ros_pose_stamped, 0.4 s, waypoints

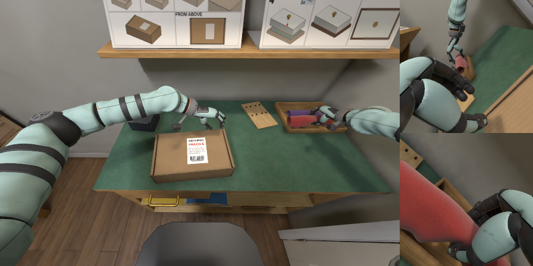R 581 -519 90, 25 1 -97, 97 1 25, 20, tips 13 24 104, 17 55 105, 4 58 105. L 496 -62 144, 2 -39 -92, -3 92 -39, 29, tips 12 -19 104, 18 -60 105, 3 -60 105. Base. Head 0 43. Camera 155 -2 537, 62 0 -79, 0 -100 0
right_pose: {position: {x: 0.5809, y: -0.5186, z: 0.0898}, orientation: {x: 0.698, y: 0.704, z: 0.092, w: 0.089}}
right_gripper: {position: 0.0204}
right_thumb: {thumb_x: 0.0125, thumb_y: 0.0236, thumb_z: 0.1039}
right_index: {index_x: 0.0175, index_y: 0.0555, index_z: 0.1050}
right_middle: {middle_x: 0.0036, middle_y: 0.0578, middle_z: 0.1046}
left_pose: {position: {x: 0.4957, y: -0.0622, z: 0.1439}, orientation: {x: -0.018, y: 0.980, z: -0.199, w: 0.005}}
left_gripper: {position: 0.0285}
left_thumb: {thumb_x: 0.0124, thumb_y: -0.0189, thumb_z: 0.1042}
left_index: {index_x: 0.0178, index_y: -0.0600, index_z: 0.1050}
left_middle: {middle_x: 0.0031, middle_y: -0.0602, middle_z: 0.1049}
base: {forward: 0.0000, left: 0.0000, turn_left: 0.000}
head: {pan: 0.001, tilt: 0.751}

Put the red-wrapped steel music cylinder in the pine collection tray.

right_pose: {position: {x: 0.6463, y: -0.5725, z: 0.0823}, orientation: {x: 0.692, y: 0.694, z: 0.139, w: 0.143}}
right_gripper: {position: 0.0057}
right_thumb: {thumb_x: 0.0143, thumb_y: 0.0381, thumb_z: 0.1001}
right_index: {index_x: 0.0168, index_y: 0.0448, index_z: 0.1017}
right_middle: {middle_x: 0.0037, middle_y: 0.0532, middle_z: 0.1031}
left_pose: {position: {x: 0.4954, y: -0.0622, z: 0.1441}, orientation: {x: -0.018, y: 0.980, z: -0.200, w: 0.005}}
left_gripper: {position: 0.0288}
left_thumb: {thumb_x: 0.0126, thumb_y: -0.0195, thumb_z: 0.1043}
left_index: {index_x: 0.0178, index_y: -0.0594, index_z: 0.1050}
base: {forward: 0.0000, left: -0.0001, turn_left: 0.000}
head: {pan: -0.001, tilt: 0.750}
